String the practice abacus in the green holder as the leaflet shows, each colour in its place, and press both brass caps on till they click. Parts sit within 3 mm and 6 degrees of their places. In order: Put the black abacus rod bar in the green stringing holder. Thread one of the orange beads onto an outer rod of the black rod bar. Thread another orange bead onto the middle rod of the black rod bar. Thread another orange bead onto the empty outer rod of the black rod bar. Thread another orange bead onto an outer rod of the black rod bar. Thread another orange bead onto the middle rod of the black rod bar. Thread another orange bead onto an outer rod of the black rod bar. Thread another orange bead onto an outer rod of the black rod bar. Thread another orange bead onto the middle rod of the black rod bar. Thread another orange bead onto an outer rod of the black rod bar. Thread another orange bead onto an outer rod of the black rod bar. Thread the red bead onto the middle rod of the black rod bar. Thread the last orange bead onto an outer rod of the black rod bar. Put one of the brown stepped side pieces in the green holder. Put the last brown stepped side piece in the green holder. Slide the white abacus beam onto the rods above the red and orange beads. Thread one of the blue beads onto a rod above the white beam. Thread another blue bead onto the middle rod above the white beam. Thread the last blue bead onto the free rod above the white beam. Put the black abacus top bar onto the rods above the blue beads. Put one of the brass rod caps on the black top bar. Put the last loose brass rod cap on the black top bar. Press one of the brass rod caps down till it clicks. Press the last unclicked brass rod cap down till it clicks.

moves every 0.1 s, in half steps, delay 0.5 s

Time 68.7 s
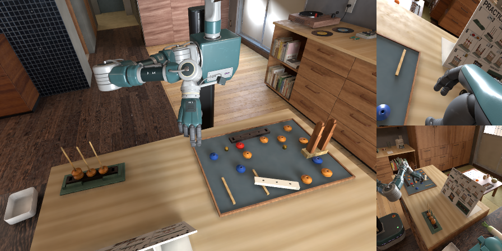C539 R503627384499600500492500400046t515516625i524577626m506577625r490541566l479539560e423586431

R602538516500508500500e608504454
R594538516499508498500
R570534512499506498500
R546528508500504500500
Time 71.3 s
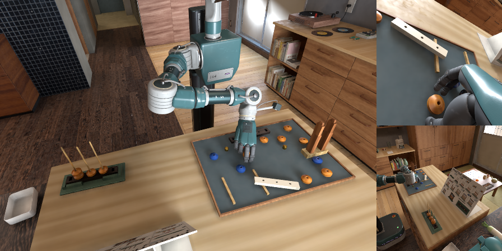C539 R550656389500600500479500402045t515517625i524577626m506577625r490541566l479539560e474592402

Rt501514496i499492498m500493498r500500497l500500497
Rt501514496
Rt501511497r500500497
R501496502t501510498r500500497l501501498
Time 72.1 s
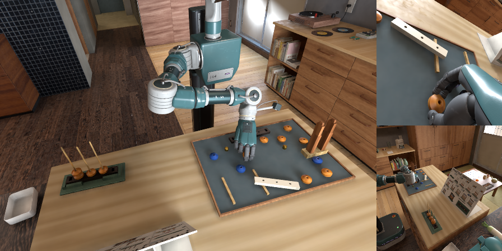C539 R550656389500600500479500402025t515528624i524567625m506569625r490541563l479539557e474592402

R409446492500492500500t500506499r499501498l500500498e392472536
R400448492500490500500t500505499m500498499l500501498e385474548
R398450491500490500500i499498500l500501499
R398452491501492502500r500501500
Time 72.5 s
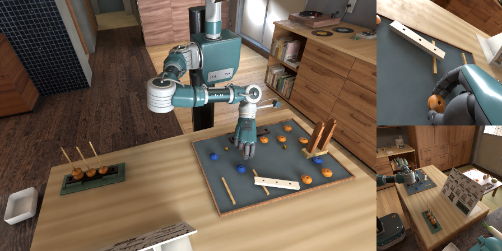C539 R549653389500600500479500402025t515527624i524566625m506568625r490541560l479540555e473591402

R397454489501492502500t501506499
R395454489498490501500
R394456490498490501500
R394456490498492501500
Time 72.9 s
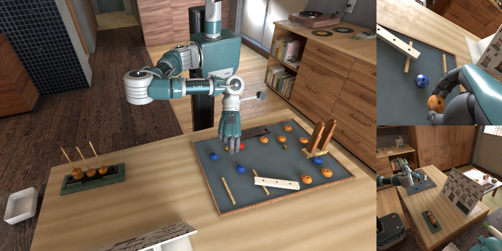C539 R532642387501600500485500401026t515526624i524566625m506568625r490541558l479541552e453585409

R395458489501492502500t501505499
R394460490501492502500t500504499l500500501
R394460490500490500500r500500501
R392460490498490501500
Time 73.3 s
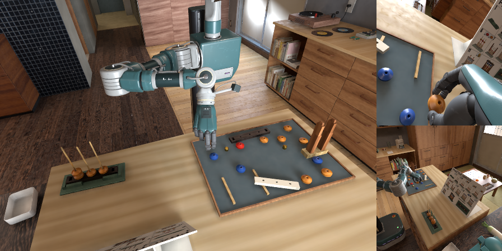C539 R510633384501600500491500400026t515527624i523567625m506569625r490542558l478541552e430585424

R392460490498492501500
R394462490499492502500
R392464490499492502500
R391466488499490502500t501505499e488522547
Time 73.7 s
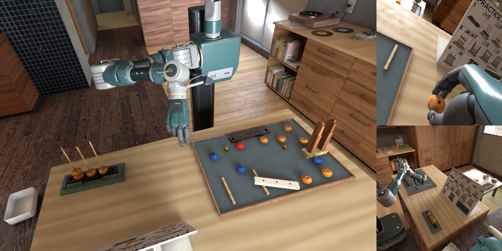C539 R488624382500600500498500400026t515527624i523567625m506569625r490542558l478541552e414589443

R389466489500490500500e493522535
R392466490500492500500e495516526
R392470490499492502500e497512519
R392474490499492502500
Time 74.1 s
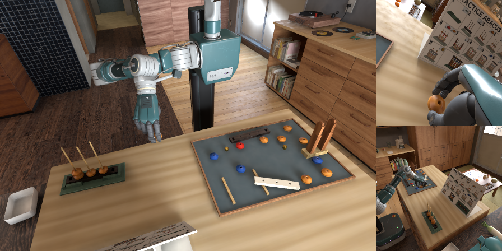C539 R465617379500600500504500400027t515526624i523567625m506569625r490542559l478541553e407594458

R387478490499492502500
R388482491501492502500
R392490490501492502500
R404500491498492501500
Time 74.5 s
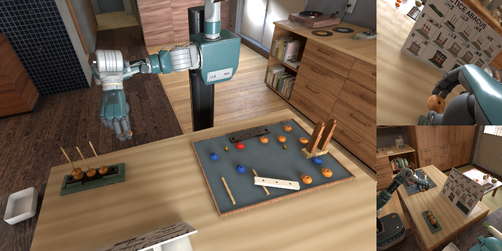C539 R442610376501600500511500401027t515526624i523567625m506569625r490542559l478541553e405598466

R430514494498494501500
R460524499499496502500
R485518500
hold
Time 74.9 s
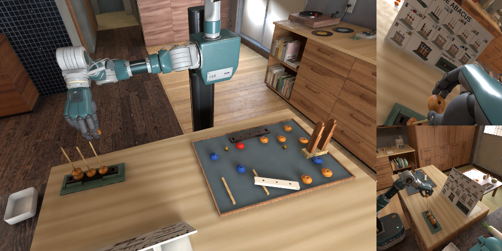C539 R419605374500600500517500401027t515526624i523567625m506569625r490542559l478541553e405598467

R502498501500500500500
hold
hold
R503510503
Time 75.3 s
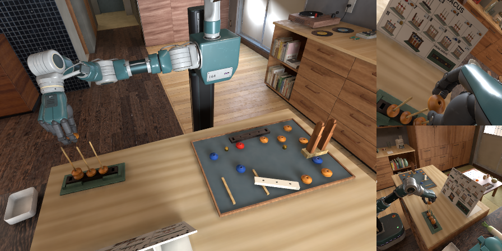C539 R404608372500600500522500402027t515526624i523567625m506569625r490542559l478541553e405598466

R505522505
R504526505
R503522503
R502520501
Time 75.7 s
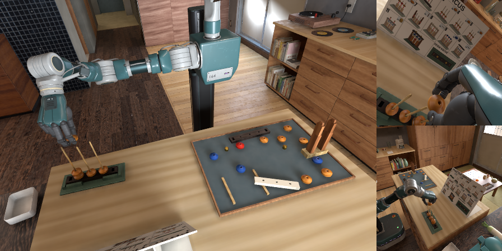C539 R403609372500600500522500402027t515526624i523567625m506569625r490542559l478541553e405598467

R502520501
R502528501e500512508
R503538503
R501538502
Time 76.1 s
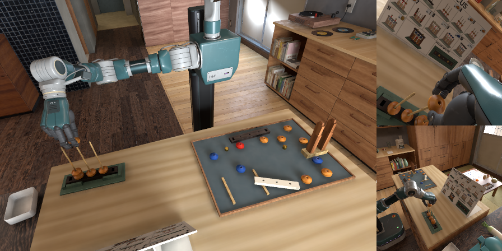C539 R403613372500600500522500402027t515526624i523567625m506569625r490542559l478541553e404599468

R501534504
R502520501
hold
hold
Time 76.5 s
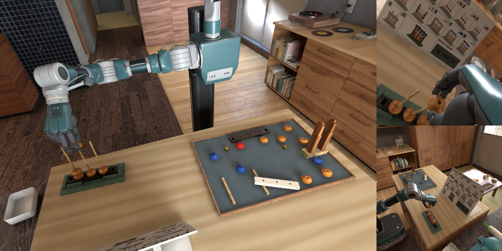C539 R403618372500600500522500402027t515526624i523567625m506569625r490542559l478541553e404600470

hold
hold
Rt499503500m500498500
R501492504t500501500i500499500m500499500
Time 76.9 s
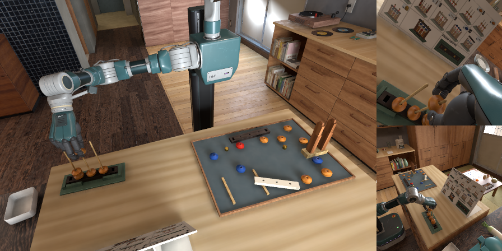C539 R403625372500600500522500402026t515526624i523566625m506569625r490542559l478541553e404601473

R501478504t500499500i500501500m500501500
R503460503i500502500
R507438502t500498500i500503500m500502500
R519426507t500497500i500503500m500503500
R554446516t500494500i500507500m500506500r500500501l500500501
R592476525t500493500i500508500m500506500r500500502
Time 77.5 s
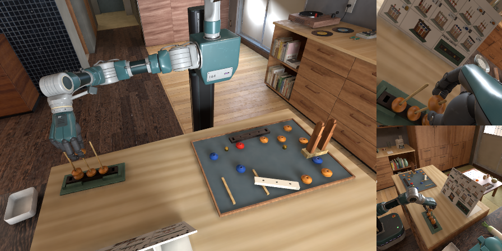C539 R403624372500600500522500402027t515526624i523566625m506569625r490542559l478541553e404601472

R610498532t500494500l501497503e498514517
R615506533r500500502l501498503
R614510531501498498500r500500502l501499503
R614512531r500500502l500500502
